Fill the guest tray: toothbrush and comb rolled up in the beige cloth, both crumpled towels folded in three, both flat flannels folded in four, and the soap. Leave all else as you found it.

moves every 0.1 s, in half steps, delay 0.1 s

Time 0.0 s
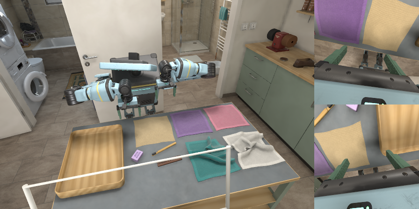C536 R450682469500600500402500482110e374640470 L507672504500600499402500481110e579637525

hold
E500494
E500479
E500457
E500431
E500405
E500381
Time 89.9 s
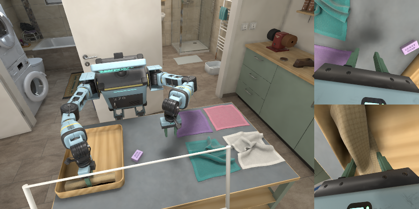C536 R402719385502599488484512598058e364663460 L512694438500600500402500482043e546650505

R499472504500500500503
R499470504
R499468506500498500500
R498466510502494500500
R499466516502490500500
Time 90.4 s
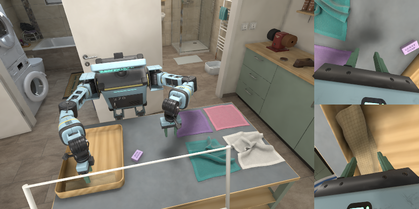C536 R401710386503599488482512598062e363659460 L512694438500600500402500482043e546650505

R501462527502486502500
R504460535504484503500
R504460542504484503500
R506464544504486503500
R503470537502490500500
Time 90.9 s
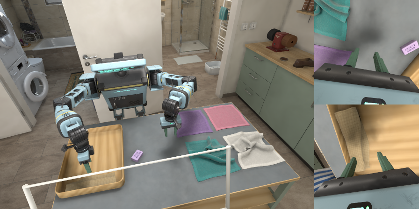C536 R402700395502600490469510595062e356652462 L512694438500600500402500482043e546650505

R503480525502492500500
R502490513
R501498504
hold
hold
R500508492500504500503
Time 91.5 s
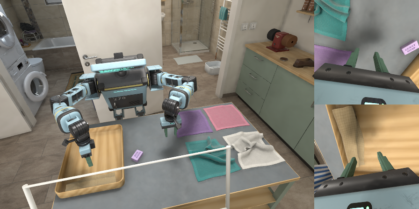C536 R403696400502600492465508593062e352650463 L512694438500600500402500482043e546650505

R499516482500506500505
R501528472498510498500
R502534466496514497505
R500538465496516497500
R502536468496516497500
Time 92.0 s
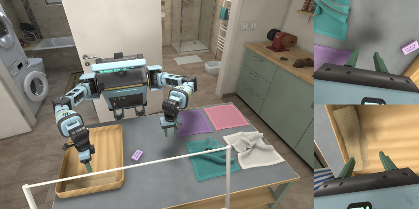C536 R403702394502600491472510595072e356653462 L512694438500600500402500482043e546650505

R501536474498514500500
R502534480498512500500
R501532484
R500528488498502500503
R501524492
